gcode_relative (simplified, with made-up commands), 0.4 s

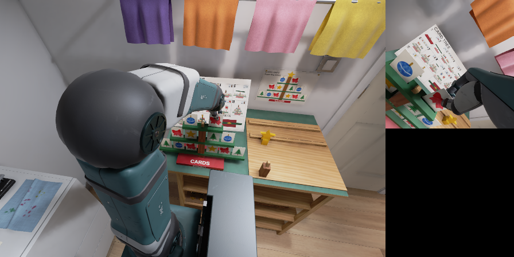R -50 -452 1146, -22 -9 -97, 2 -100 8, 0, tips 15 40 123, 21 50 125, 4 52 125. Base. Head -80 47. Camera -46 94 1650, 12 -67 -73, -98 -17 0

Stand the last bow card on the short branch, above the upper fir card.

G91 G1 X0.0 Y0.1 Z-8.8 A0.0 B0.0 C0.0 S0.2
